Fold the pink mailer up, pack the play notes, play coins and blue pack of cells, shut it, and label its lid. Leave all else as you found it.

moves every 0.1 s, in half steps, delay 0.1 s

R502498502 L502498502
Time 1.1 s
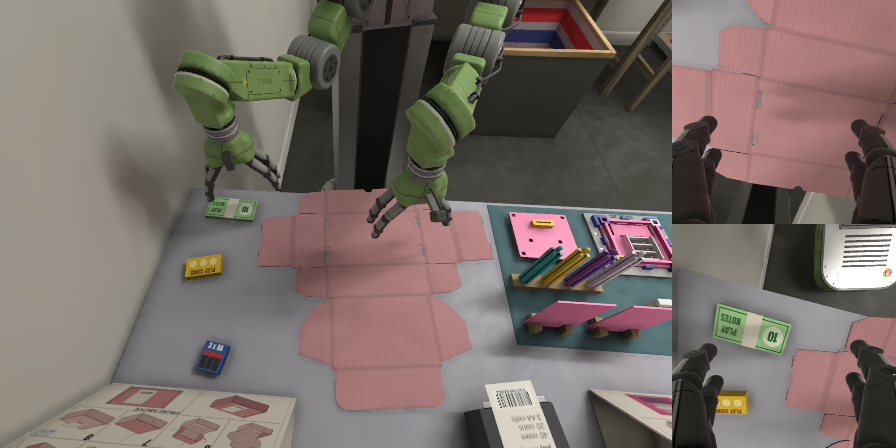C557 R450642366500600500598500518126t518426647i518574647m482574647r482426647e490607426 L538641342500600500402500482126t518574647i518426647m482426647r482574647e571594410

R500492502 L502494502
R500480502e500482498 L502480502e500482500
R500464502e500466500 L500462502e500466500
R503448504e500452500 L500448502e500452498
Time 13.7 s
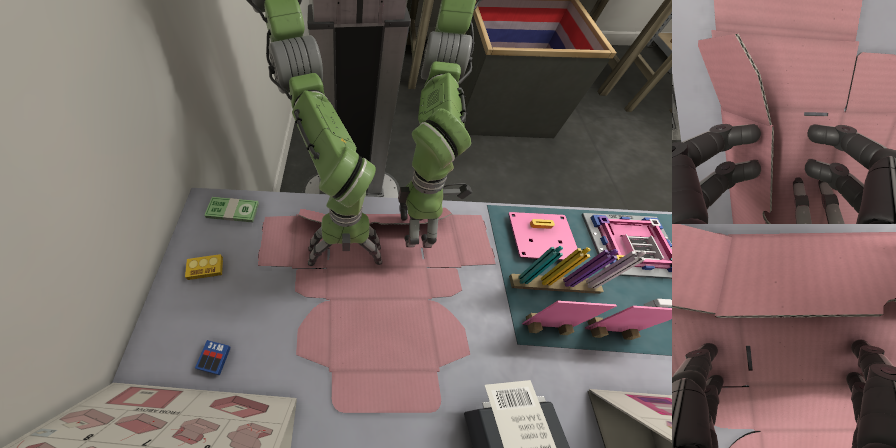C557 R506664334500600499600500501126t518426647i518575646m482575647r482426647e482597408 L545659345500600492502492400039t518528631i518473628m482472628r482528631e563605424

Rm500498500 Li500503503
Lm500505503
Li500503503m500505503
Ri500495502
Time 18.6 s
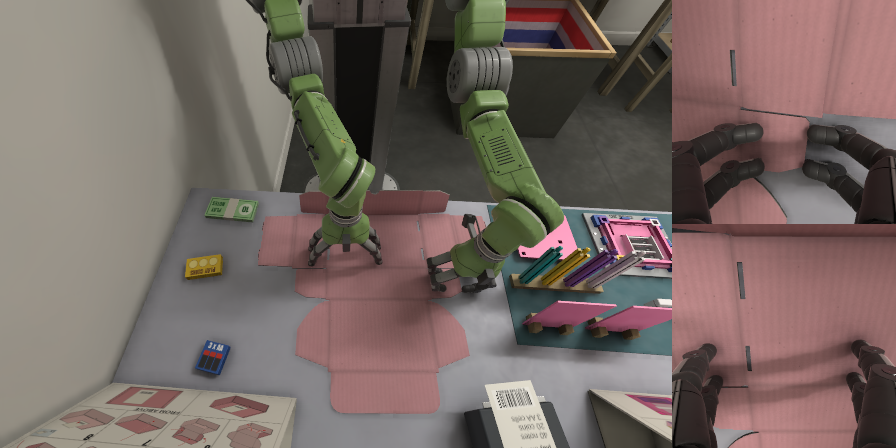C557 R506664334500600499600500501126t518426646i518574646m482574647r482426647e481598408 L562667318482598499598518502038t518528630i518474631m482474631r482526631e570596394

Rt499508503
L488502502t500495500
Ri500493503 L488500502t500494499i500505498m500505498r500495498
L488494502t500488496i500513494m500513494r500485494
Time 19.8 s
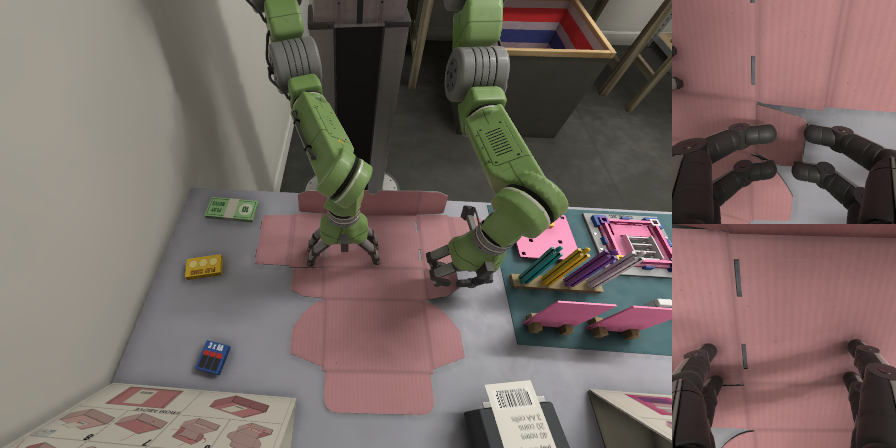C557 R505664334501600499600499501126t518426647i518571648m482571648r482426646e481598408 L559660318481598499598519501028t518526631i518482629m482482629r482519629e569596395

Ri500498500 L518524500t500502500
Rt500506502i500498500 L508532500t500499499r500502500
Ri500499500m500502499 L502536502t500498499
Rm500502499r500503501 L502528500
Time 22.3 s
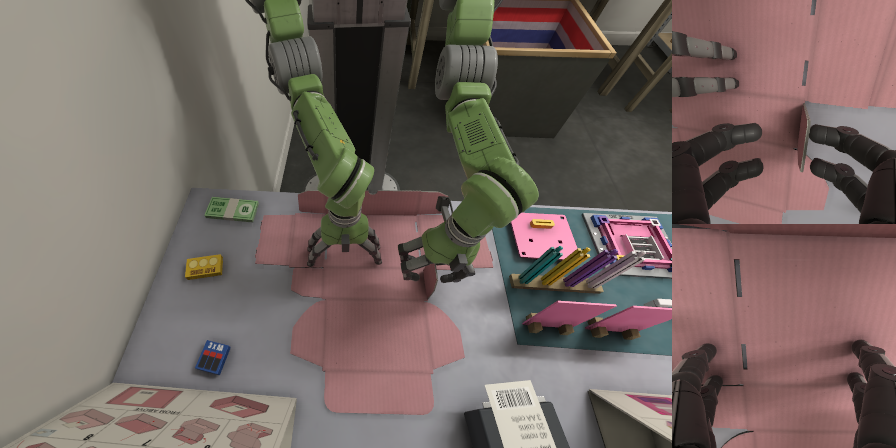C557 R505664334500600499600500502126t518426646i518575646m482575646r482426646e481598408 L544652317481598499598519502040t518528630i518473630m482473630r482534633e564595394

Rt500506503 L455510501
L458516502
Ri500502499m500497501 L462522502t500499501r500498500
L466528503
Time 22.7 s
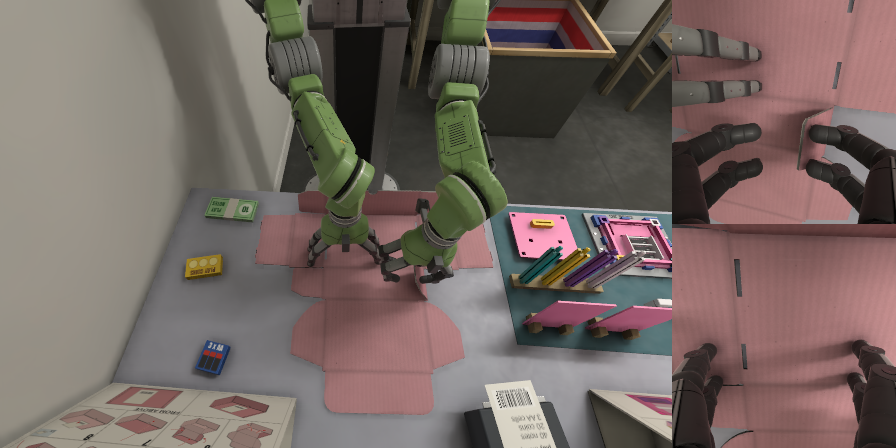C557 R505664334500600499600500502126t519426647i518575646m482575646r482426646e481597408 L535655318481598500598519502040t518529631i518472630m482473630r482529631e560594394

L472532502
Ri500502500 L480528500t500499500
L490516500
Rt499505502i500501500m500496502
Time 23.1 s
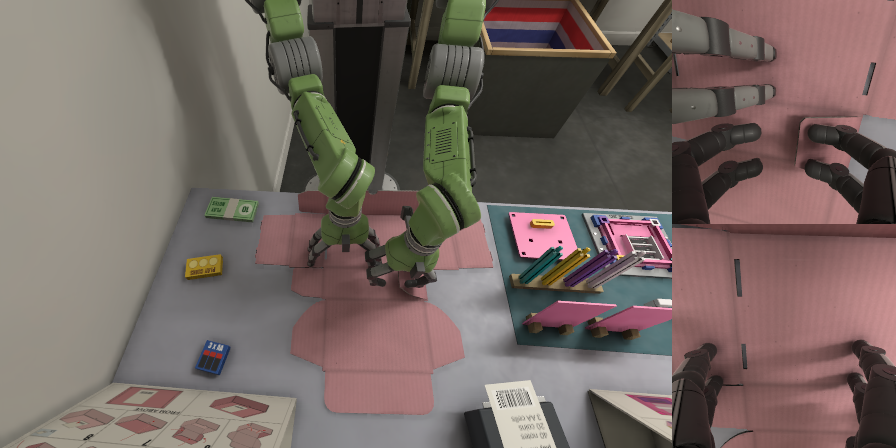C557 R505664334500600499600500502126t519426647i518575646m482575646r482426646e481597408 L530660318481598500598519502040t518528631i518472630m482473630r482528631e557594393

Rr500503502
Lt500500499
hold
Rt499505501
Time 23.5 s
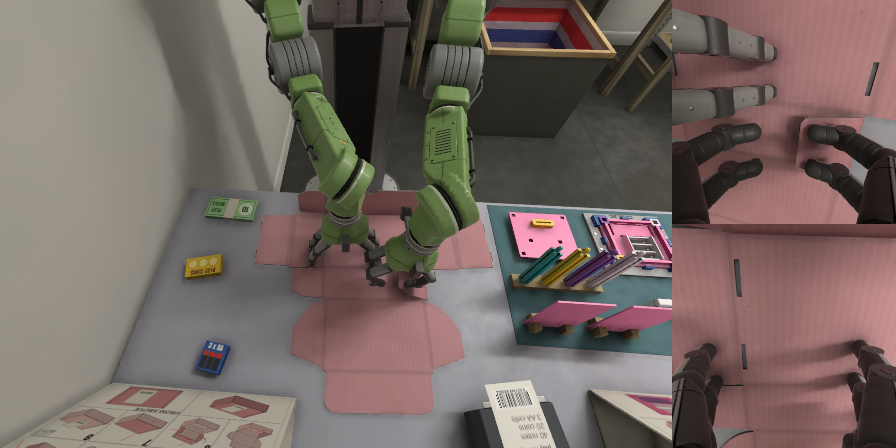C557 R505664334500600499600500502126t518425647i518574647m482574647r482426647e481597408 L530660318481598499598519502039t518527631i518472630m482473630r482528631e557594393

hold
Rr500503501
Ri500501500
hold
Lt500500501
L510488500
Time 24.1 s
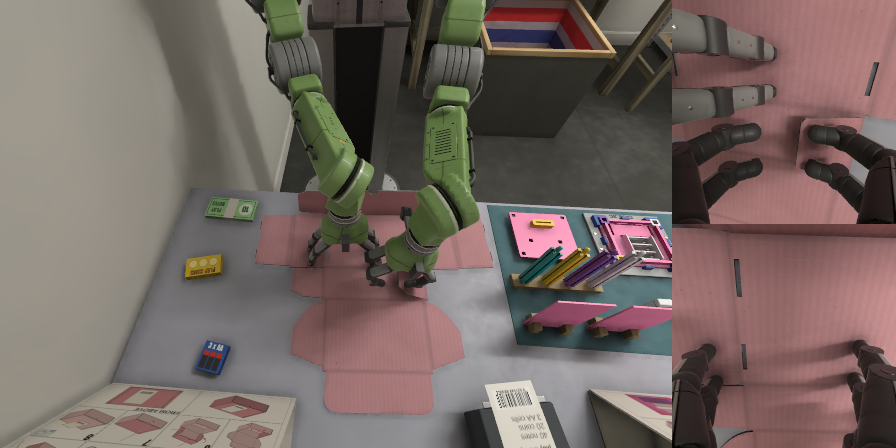C557 R505664334500600499600500502126t518425646i518575647m482574647r482426647e481598408 L530660318481598499598519502039t518527630i518472630m482473630r482528631e557594394

Rm500496501 L526468499
Rt500505502i500500499 L545460499t500501500
L555464497
L557460499
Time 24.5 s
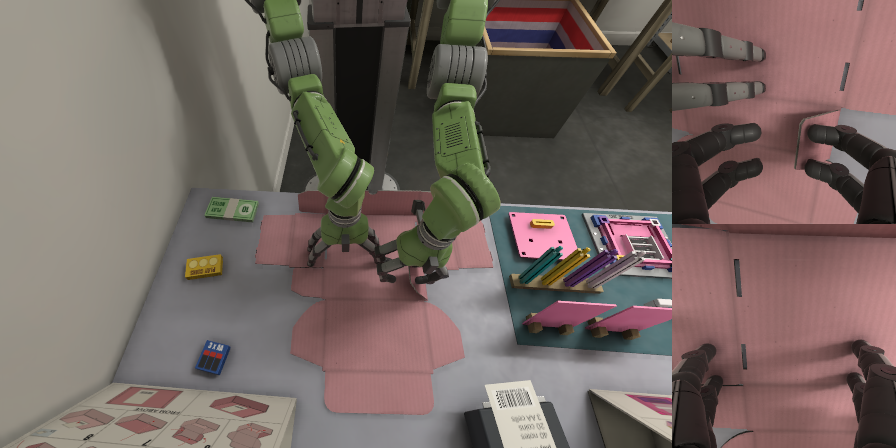C557 R505664334500600499600500502126t518425646i518575646m482574646r482426647e481598408 L536654318481598499598519502040t518528631i518472630m482473631r482528631e559595394

Rt500506502 L547440503
Ri500500501m500496502 L532442506
Rt499507503r500504501 L515466503t500499500
hold
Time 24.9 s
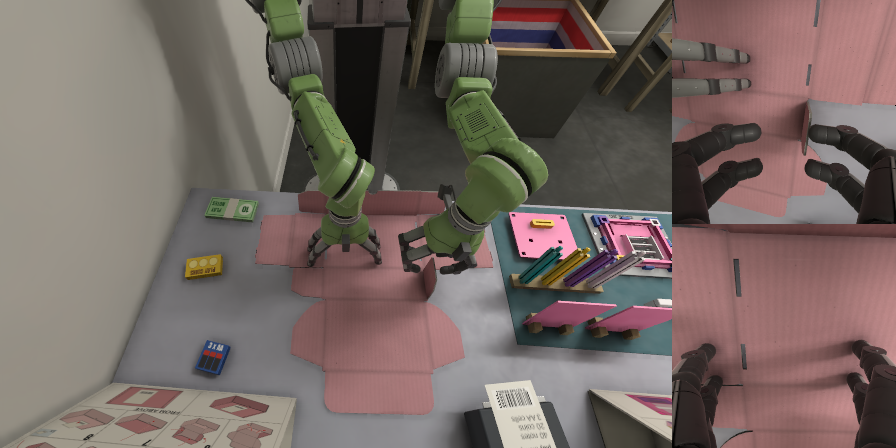C557 R505664334500600499600500502126t519425646i518575646m482574646r482426647e481598408 L545644319481598499598519502040t518528631i518472630m482473631r482528631e563594395

hold
Ri500499501
hold
hold
L501500504
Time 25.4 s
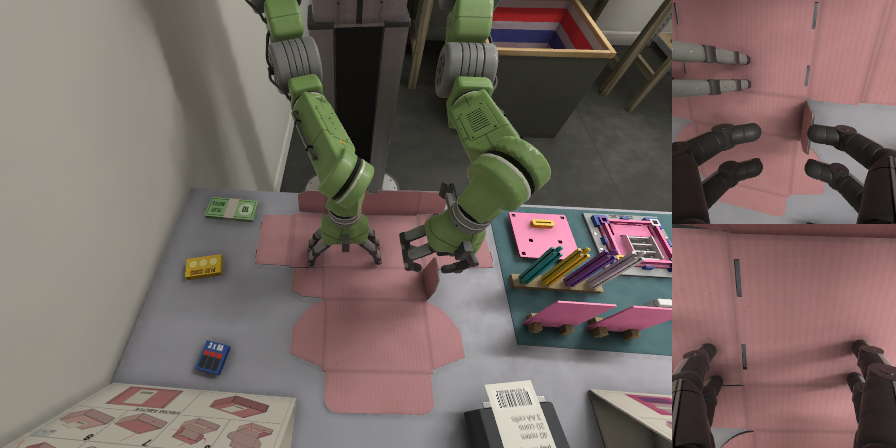C557 R505664334500600499600500502126t518425647i518574647m482574647r482426646e481597408 L545644318481598499598519502039t518527631i518472630m482473630r482528631e564594395

Rr500503502
Ri500499500
hold
hold
R494482509t500508501i500494500m500493500r500507500 L500500510499502496500t500505501i500494502m500494502r500505502
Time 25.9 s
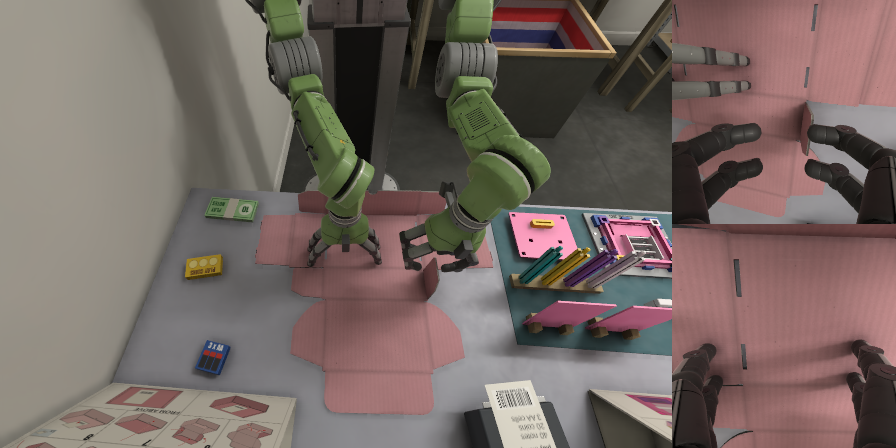C557 R505664334500600499600500502126t518425647i518574647m482574647r482426647e481598408 L545644319481598499598519502039t518527631i518472630m482473631r482528631e564594395

R488442513502504500500t500512500i500488500m500488500r500512500 L498500521500502492500t500509506i500489509m500489509r500511509
R473424516500522500500t500510499i500488500m500489499r500510499 L497498527500502490500t500514513i500488514m500488514r500512514
R455432529500544500500t500507499i500489500m500490499r500510499 L498494529500502490500t500515513i500484512m500484512r500516512
R446444537500554500500t500506500i500489500m500489500r500511500 L498496531500504490500t500516508i500482507m500482507r500518507
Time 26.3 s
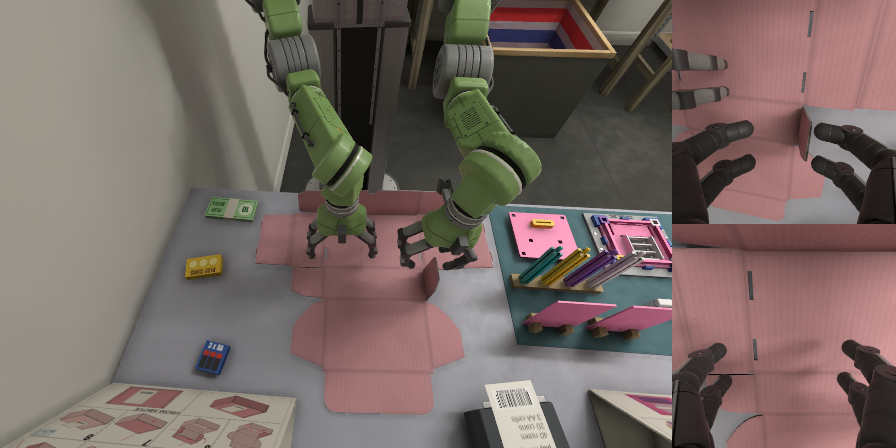C557 R503655336500600500600500496110t518437647i518563647m482563647r482437647e480596410 L545644321485599500599515501059t518537638i518462639m482462639r482538639e563596398

R448450537500558500500t500505500i500488500m500488500r500512500 L498496529500504490500t500516503i500481503m500481503r500519503
R456462535502558502500t500506500i500489500m500488500r500512500 L497498527500502490500t500519501i500482501m500481501r500519501
R464474536502558502500t500507500i500488497m500488496r500511497e487494527 L499500525500502490500t500517501i500482500m500482500r500518500e496504509
R475486538502558502500t500508500i500488492m500488491r500512492 L499500525500504490500t500513501i500486500m500486500r500513500e493506514
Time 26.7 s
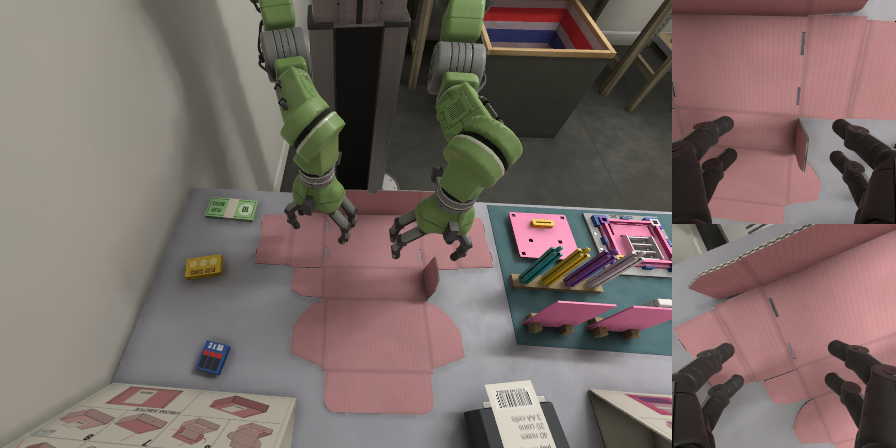C557 R493645343500600499591499458090t518444647i518550647m482549647r482450647e476597417 L545643327493600499600507499103t518558647i518440647m482440647r482561647e561597402

R482496542502558500500t500508500i500487487m500487485r500513486 L499500527500504490500t500507500i500492500e493506514
R486502544502558500500t500509497i500488487m500489488r500512487 L497504525500502492500t500505499i500498500m500498500e495506513
R486502542500556500500t500509493i500491491m500496493r500509491 L493508518e495504507
R485502540500556502500t500509490i500497496m500497498r500503497 L492512512e497504505
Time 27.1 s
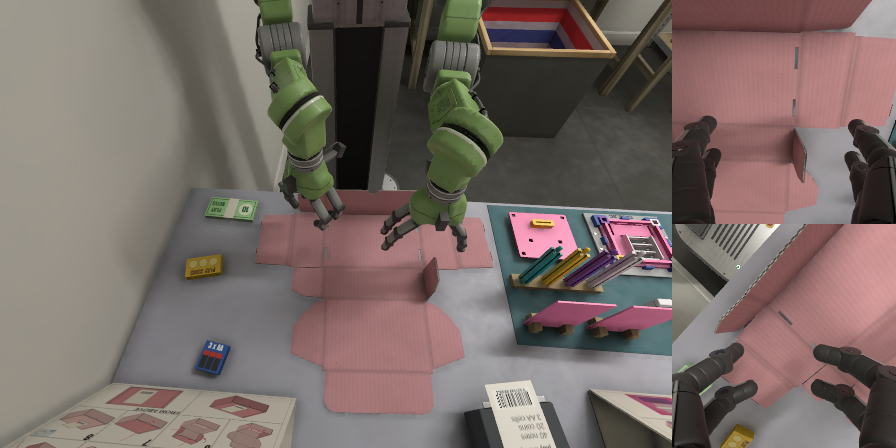C557 R488644351500600500566500425062t518455646i518533634m482532633r482467634e473598425 L544644332499600499600501497126t518572647i518426647m482426647r482574647e560599406

R485502540502556502500t500511487i500498499m500497499r500502499 L491514508e497504505
R487500539502556500500t500511492m500499500 L491514506
R486500542500556500500t500510499i500487496m500488496r500513496 L491516508
R486502542500556500500t500495504i500499500m500499500r500501500 L492516510
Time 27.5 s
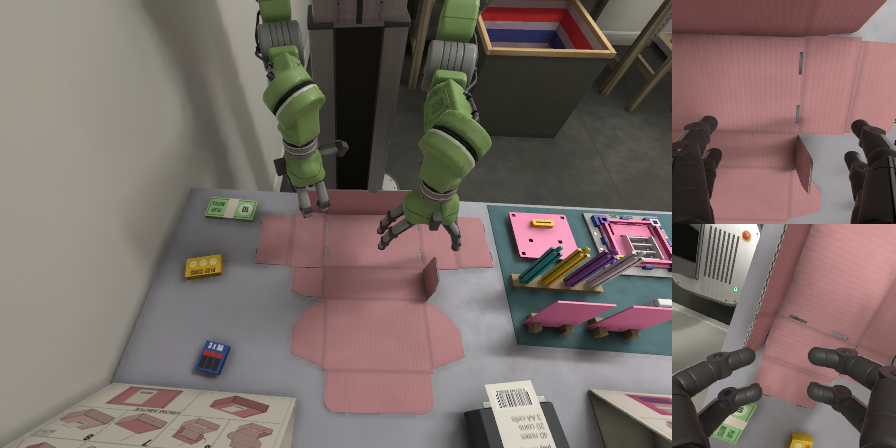C557 R485644358500600500532500405044t518469633i518529631m482529631r482471631e472600432 L543646334500600500600500497126t518574646i518426647m482426647r482574647e559600407

R487502539502554500500t500497499 L492516510
R493500524502534500500t500500496 L493516507
R498500511 L495516503
R500500502500502502500 L496518503
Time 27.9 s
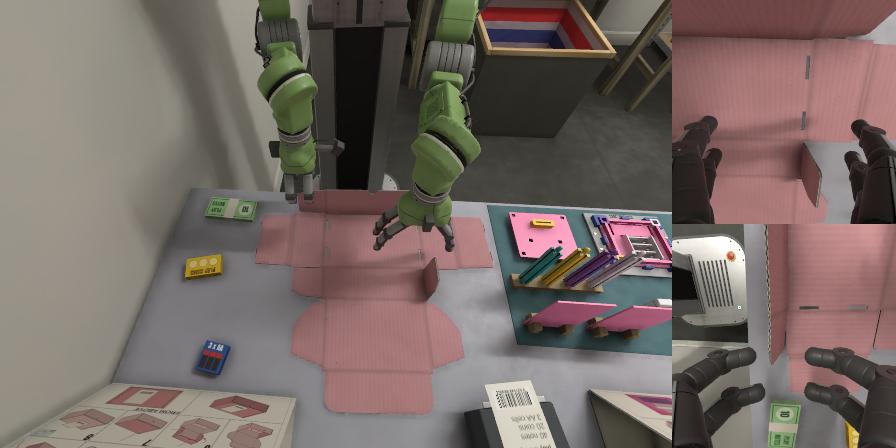C557 R483644366500600500497500400041t518469633i518527630m482527630r482473630e470602439 L541650335500600500600500497126t518574646i518426647m482426647r482574647e559601409

Rt500501499 L498518502
Rt500501499 L498518502
L500518502
L500518502
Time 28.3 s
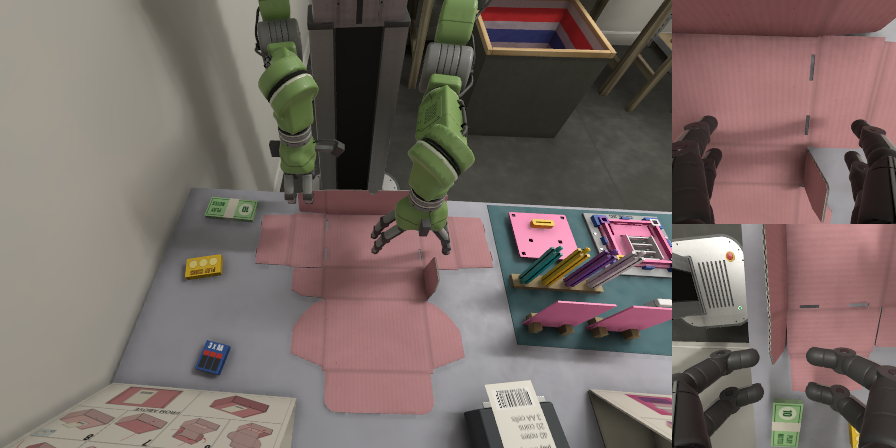C557 R483644365500600500496500400040t518472631i518527630m482528631r482473630e470602439 L540654335500600500600500497126t518574646i518426647m482426647r482574647e559602409

L500520502
L500520502
L498520502
L498520502
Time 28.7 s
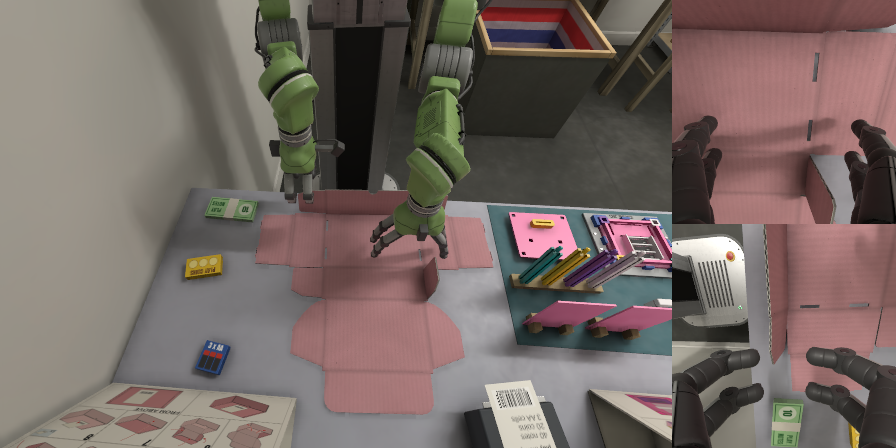C557 R483644366500600500497500400039t518472630i518527630m482528631r482473630e470602439 L540658335500600500600500497126t518574646i518426647m482426647r482574647e559603410

L498520502
L500520502
L500524502
L500526502
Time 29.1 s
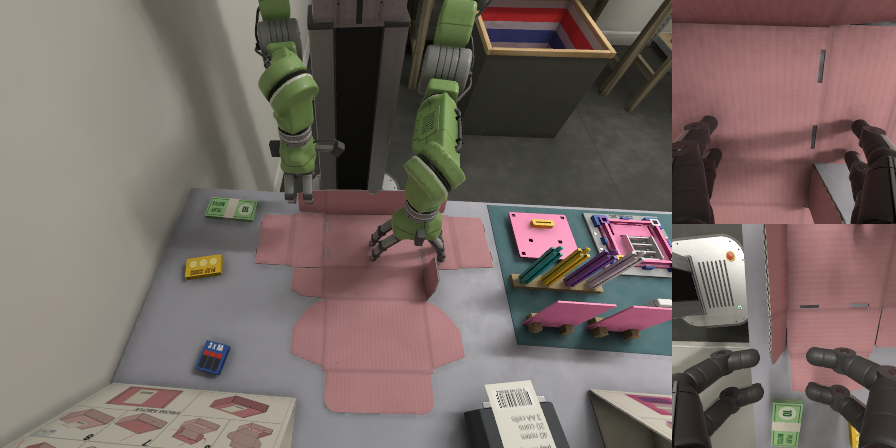C557 R483644366500600500497500400039t518472630i518527630m482528631r482473630e470602439 L540662335500600500600500497126t518574646i518426647m482426647r482574647e559603410

L500524502
L503526504t500499501r500499500
hold
Lt500498501
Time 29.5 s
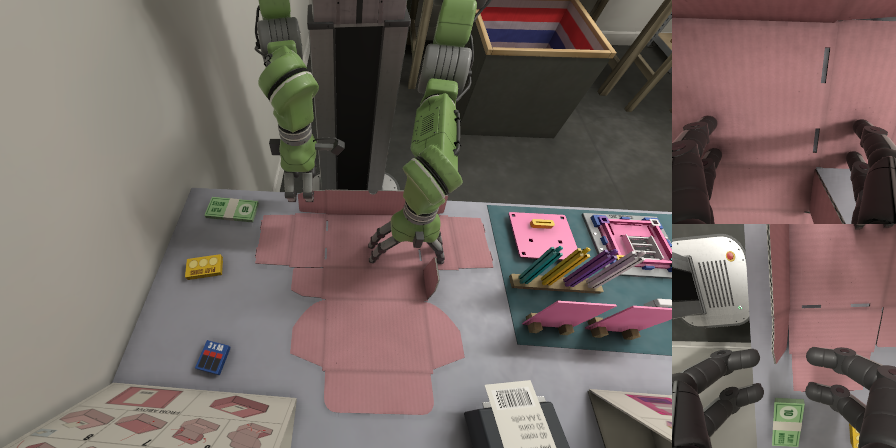C557 R483644366500600500497500400039t518472630i518527630m482528631r482473630e470602438 L540664335500600499600500497126t519575646i518426646m482426647r482575646e559603410

Lr500498501
hold
Lt499497501
hold
Lt499497502r500497501
R501502496
R501502494 Lt499496502i500500501
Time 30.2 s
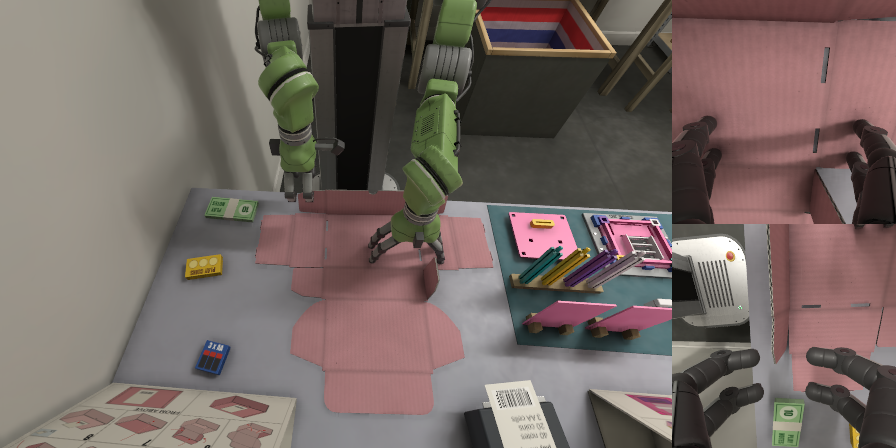C557 R483644366500600500497500400039t518472630i518527630m482528631r482473630e470602438 L540664335500600499600500497126t519575646i518426646m482426646r482575646e559603409

hold
hold
hold
R497526496 Li500501500
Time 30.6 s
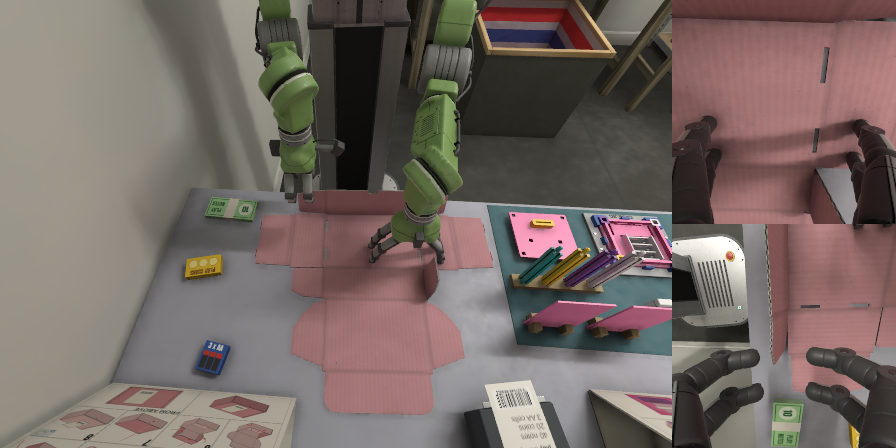C557 R483644366500600500497500400039t518472630i518527630m482528631r482473630e470602438 L540664335500600499600500497126t519575647i518426647m482426646r482574646e559603409

R495554495 Lt499496501
R497568495 Lr500497501
R499566496 Lr500497502
R500564498 Lt499495502
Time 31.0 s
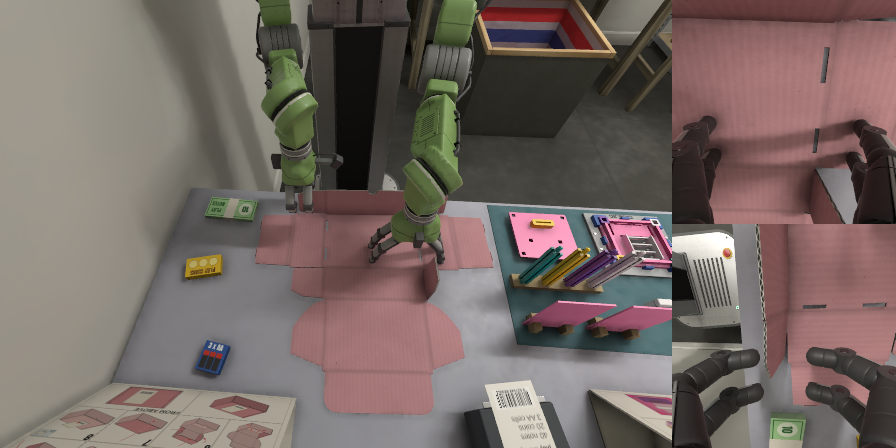C557 R482654365500600501497501400039t518472630i518527630m482528631r482473630e470606439 L540664335500600499600500497126t519575646i518425646m482426646r482575646e559603409

R499560494500498498500 Lr500496502
R493540475500492498500 Lm500500501
R487516458498482500500 Li500502501
R496502452498458500500 Lt499495502
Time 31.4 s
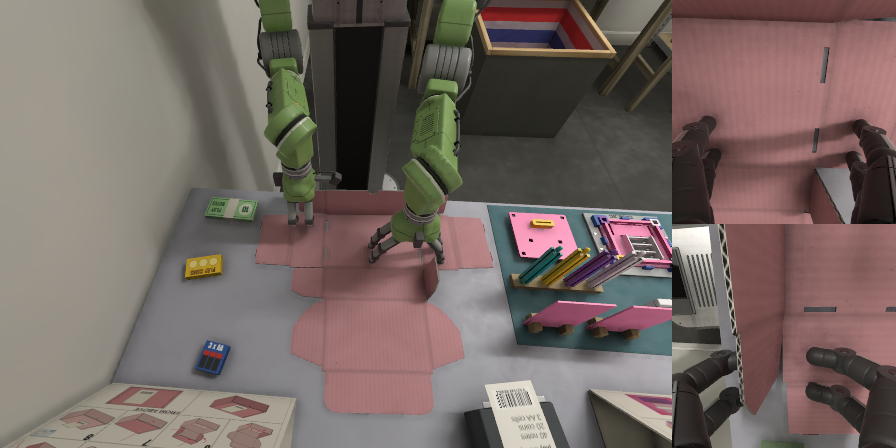C557 R481664363500600501500501400039t518472630i518527630m482528631r482473630e470609438 L540664335500600499600500497126t519575646i518425646m482425647r482574647e559603409

R510500457500436500500
R523500461500424500500 Lt499494502m500501500
R530500465500422500500
R535500473500424500500 Li500503501
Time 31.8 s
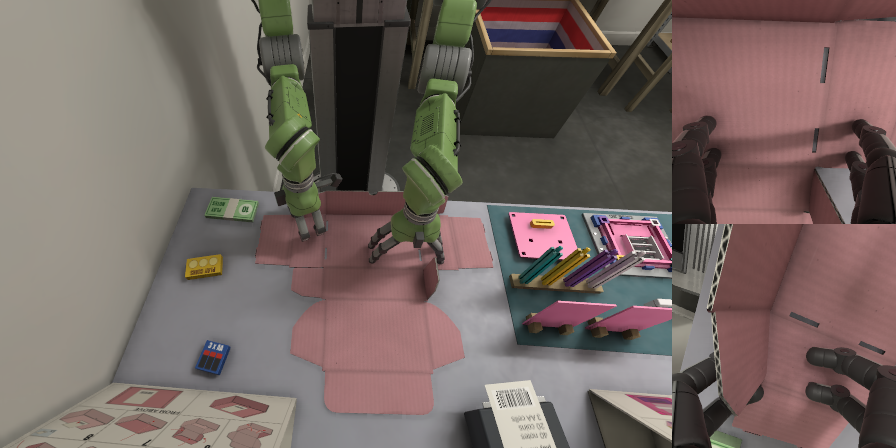C557 R484664355500600500544500410040t518471630i518527630m482528631r482473630e472607430 L540664335500600499600500497126t519575646i518425646m482425647r482574647e559604410

R536500478500424500500t500502500
R540500484500424500500
R540502488500424500500 Lr500496501
R542502494500424498500t501502500e511488492 Le501506506
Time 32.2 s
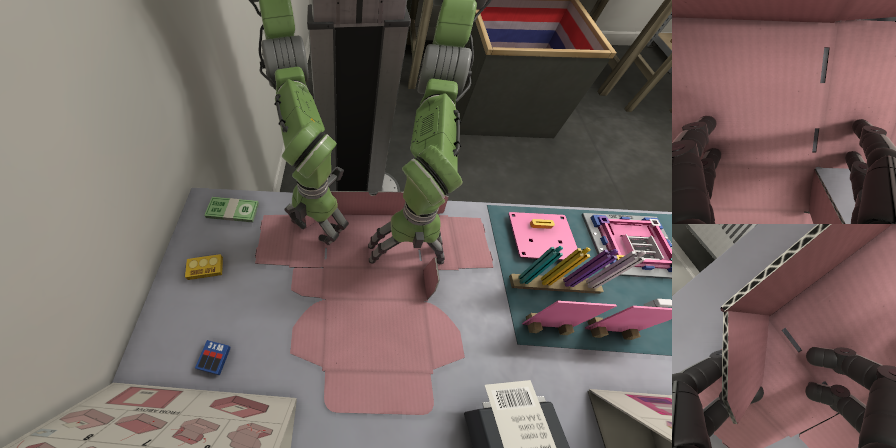C557 R491664351499600500584501446040t518471631i518527630m482528631r482472630e474606425 L540664335500600499600500497126t519575646i518425646m482425647r482574647e559603409

R543502500500426498500 Lt499493503i500503502
R547504501500440500500 Lm500502501
R554504504500458500500t500502500 Li500504502m500502500
R557502511500478500500 Lr500496502
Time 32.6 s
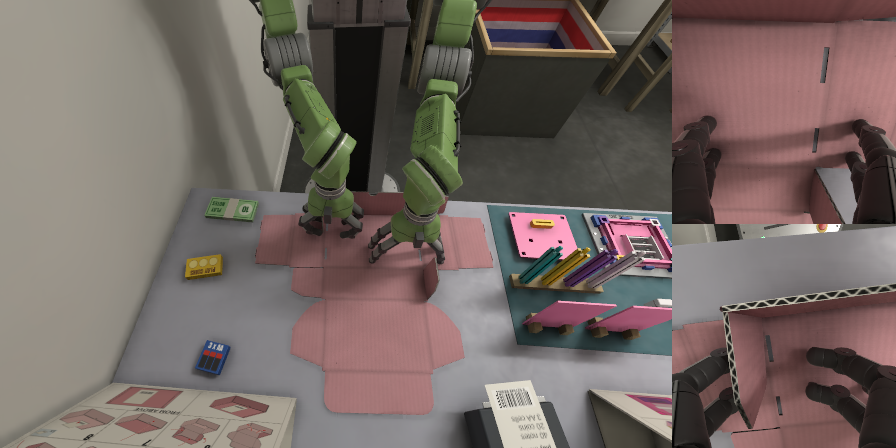C557 R500664350499600500600501491039t519472631i518527630m482528631r482472630e476604423 L540664335500600499600500497126t519575646i518425647m482426647r482574646e559604409

R556502517
R537502513
Lt499492503m500502501r500495502
hold
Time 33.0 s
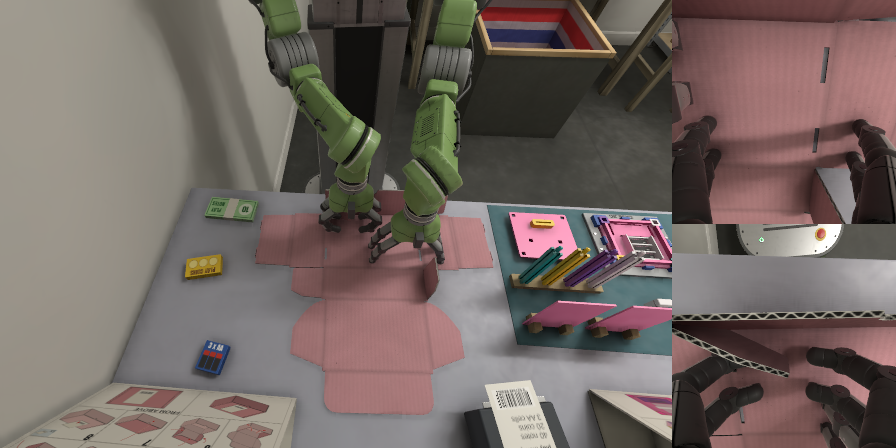C557 R509664353499600499600501497039t519473631i518527630m482528631r482472630e478604424 L540664335500600499600500497126t519575647i518425647m482426646r482574647e559604409

Rt499501499
hold
Lm500502502
Li500505502
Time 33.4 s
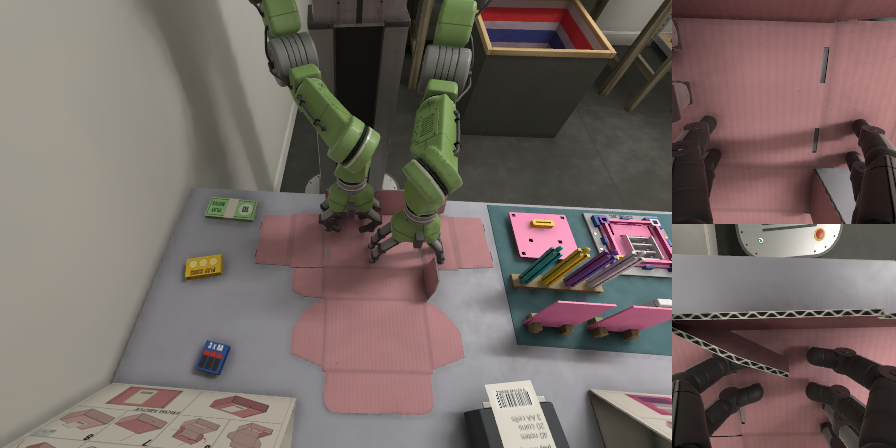C557 R509664353500600499600500497038t518473630i518527630m482528631r482472630e478604424 L540664335500600499600500497126t519575647i518425647m482426646r482574647e559603409

R502500498
Li500505501
R495498495t500499500
R467484488 Lm500503501
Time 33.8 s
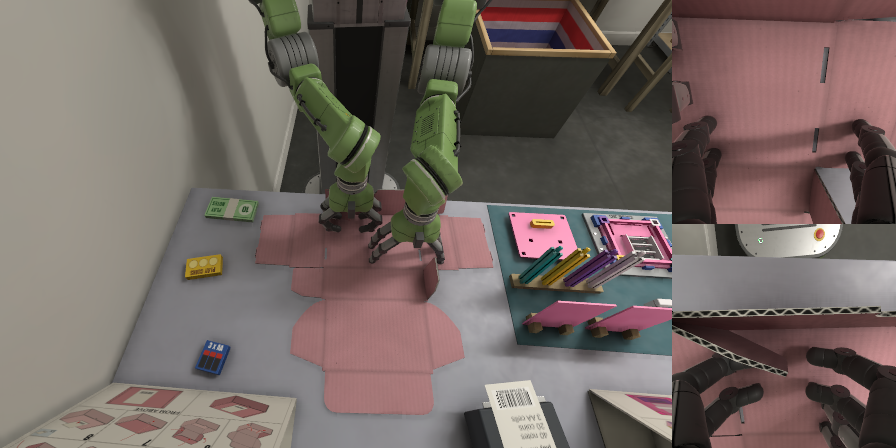C557 R509664353500600499600500497038t518473630i518527630m482528631r482472630e478604424 L540664335500600499600500497126t519575647i518426646m482425647r482574647e559604409

R441466481 Lt498491503i500505502
R442438487t501500500 Lt498491502
R459418490502500500500
R464426475501500496500t500503500i500496499m500496499r500504499 Lm500503501
